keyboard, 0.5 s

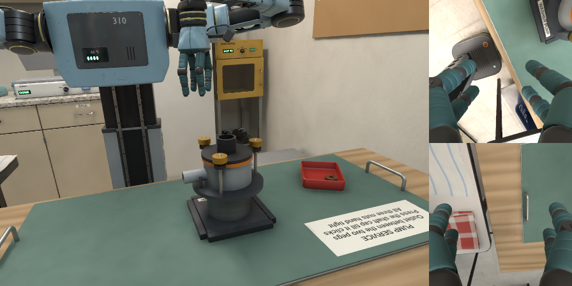R -459 79 424, 0 100 0, 99 0 17, 112, tips 19 -66 131, 19 66 131, -19 66 131, -19 -66 131. L -44 89 661, 0 100 -1, -17 -1 -99, 58, tips 19 37 131, 19 -37 131, -19 -37 131, -19 37 131. Base. Camera 322, -1 33 94, 100 4 0

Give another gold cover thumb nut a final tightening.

L> a1 r2 w6 q3
